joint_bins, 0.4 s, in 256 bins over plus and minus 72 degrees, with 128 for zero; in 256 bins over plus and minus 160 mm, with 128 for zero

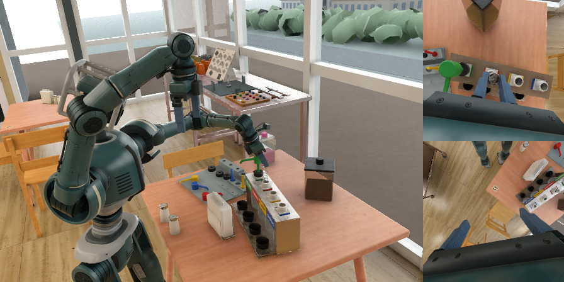R joints 155 7 -126 52 -27 115 -142, 406 -94 1466, 0 0 -100, 0 100 0, 110. L joints 84 67 -76 101 68 -87 -118, 522 400 1099, 35 20 -91, 49 -87 0, 23. Torso joints 481. Base. Camera 788 -996 1804, -31 87 -38, 95 30 -8

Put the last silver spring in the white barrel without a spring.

128 128 128 128 128 128 128 255 126 128 127 128 127 131 129 49 128 128 128 128
